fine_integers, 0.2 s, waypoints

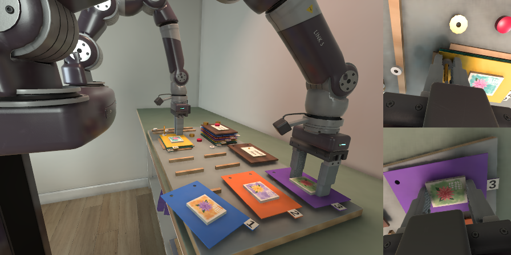R 565 -265 42, 1 0 -100, -6 -100 0, 58. L 383 186 45, 0 0 -100, 0 -100 0, 16. Base. Camera 185 -514 261, 33 91 -26, 94 -34 3
56465,-26549,4167,-31393,930,-92,5779,38274,18621,4496,-31405,41,71,1643,0,0,0

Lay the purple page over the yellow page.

56465,-26549,4367,-31395,929,-133,5480,38274,18621,4696,-31406,0,13,2843,-7,24,1
